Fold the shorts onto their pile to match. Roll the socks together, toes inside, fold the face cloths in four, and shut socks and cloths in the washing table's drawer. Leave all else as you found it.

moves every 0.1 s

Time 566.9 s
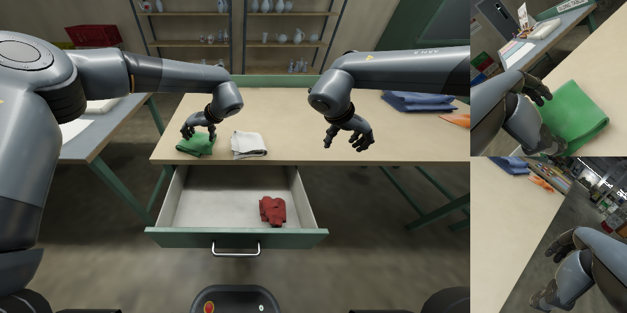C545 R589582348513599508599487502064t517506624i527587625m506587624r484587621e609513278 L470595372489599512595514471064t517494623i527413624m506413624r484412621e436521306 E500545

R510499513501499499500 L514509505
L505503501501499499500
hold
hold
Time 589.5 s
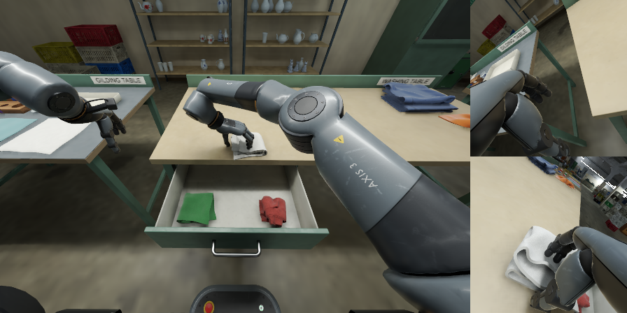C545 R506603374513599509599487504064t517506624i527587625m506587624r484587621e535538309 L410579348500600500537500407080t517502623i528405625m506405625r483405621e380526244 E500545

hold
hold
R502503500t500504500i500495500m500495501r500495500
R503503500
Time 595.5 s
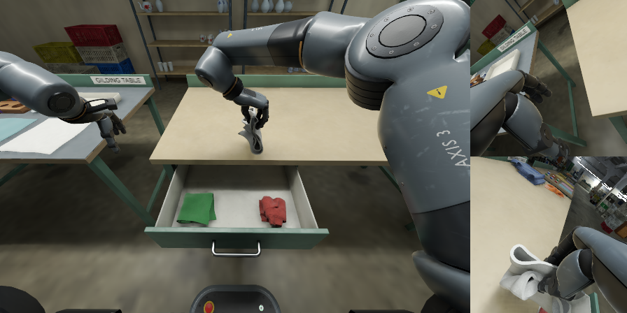C545 R521575369514599508599486503007t514528625i524551625m506552626r487549621e550514304 L410579348500600500537500407080t517502623i528405625m506405625r483405621e380526244 E500545

hold
R500500498
R500500489e503491496
R500500478501501499500e504483491
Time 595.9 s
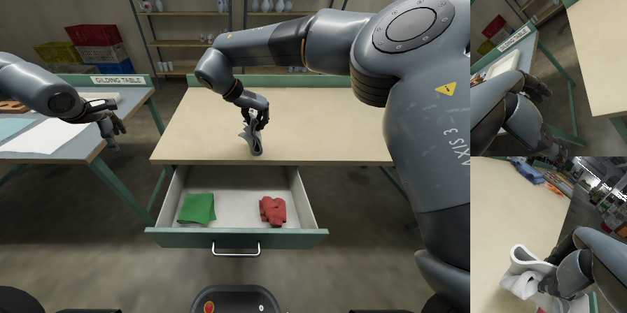C545 R521575366514599509599486502007t514528625i524551625m506552626r487549621e551512303 L410579348500600500537500407080t517502623i528405625m506405625r483405621e380526244 E500545

R500499472e507484491
R500500471500501499500e509488493
R500501472e507488493
R500502472499501499500e501485490
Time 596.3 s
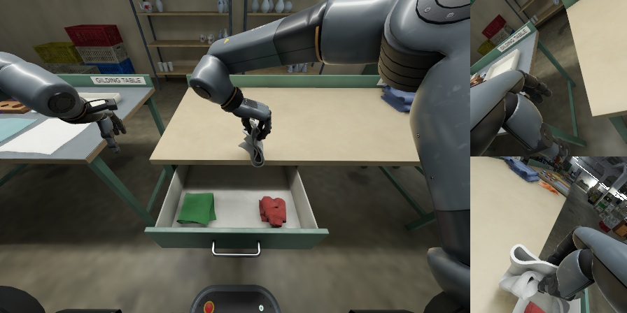C545 R521575355515598510599485501007t514528625i524551625m506552626r487549621e554506300 L410579348500600500537500407080t517502623i528405625m506405625r483405621e380526244 E500545

R500503472499502499500e500486490
R500503472
R500504474499501499500
R500505475499501498500
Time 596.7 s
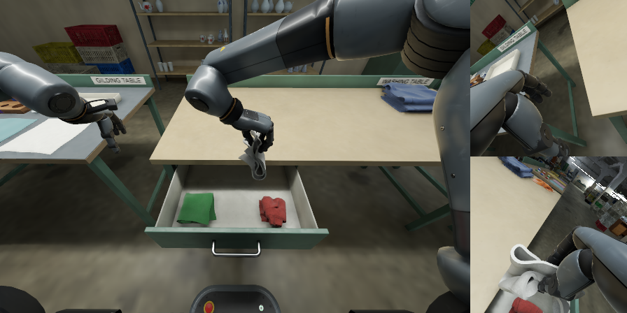C545 R521577341517598509599483500007t514528625i524551625m506552626r487549621e556501296 L410579348500600500537500407080t517502623i528405625m506405625r483405621e380526244 E500545

R500510475500502497500
R499514475500502497500 L500500500
R499520476499501497500
R499526477499501496500
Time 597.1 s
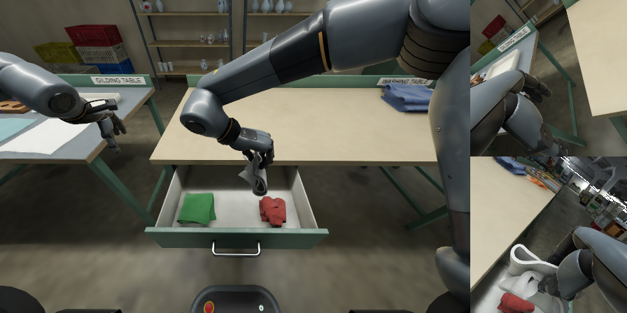C545 R520585331521597508598479498007t514528625i524551625m506552626r487549621e555501297 L410579348500600500537500407080t517502623i528405625m506405625r483405621e380526244 E500545

R500531481499502496500
R499532486500502497500e485513508
R499530492500501497500
R500528496500501497500
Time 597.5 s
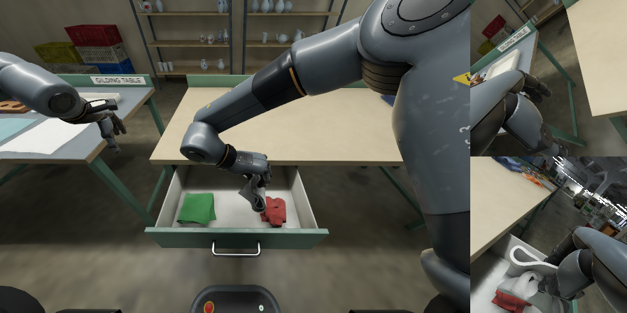C545 R520598325527596508596474496007t514528624i524551625m506553626r487549621e549507300 L410579348500600500537500407080t517502623i528405625m506405625r483405621e380526244 E500545

R500528498500501497500
R500528500500500497500
R500528500499500497500
R499528499i498476488
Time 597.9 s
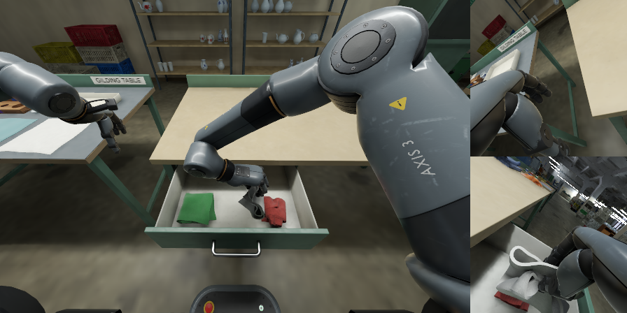C545 R520611325531595506595470495007t514528624i524551625m506553626r487549621e543516304 L410579348500600500537500407080t517502623i528405625m506405625r483405621e380526244 E500545

R499527499500501498500m500485492
R500526500500501497500
R500525500
R500522499500500499500
